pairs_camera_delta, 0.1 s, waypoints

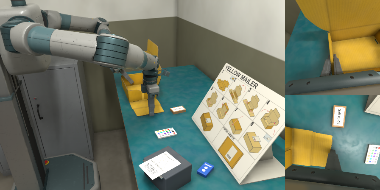R 45 90 1182, 5 90 43, 24 41 -88, 0. L -73 -88 1519, 59 65 47, 25 41 -88, 10. Base. Camera 612, -5 -90 -44

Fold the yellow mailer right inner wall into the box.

R: position x=-4 y=-31 z=-5 rotation rx=+0.5 ry=-0.1 rz=+0.0 | L: position x=+0 y=+1 z=-2 rotation rx=+0.2 ry=-0.5 rz=+0.1 grip=-1 | base forward=+0 left=+0 turn_left=+0.0
